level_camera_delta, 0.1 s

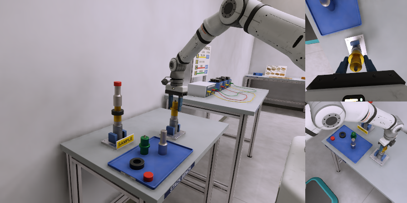R 131 264 933, 1 100 -1, -71 1 70, 47. Base. Camera 417, 1 24 97, 100 -5 0

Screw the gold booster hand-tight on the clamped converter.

R499499500501551500490
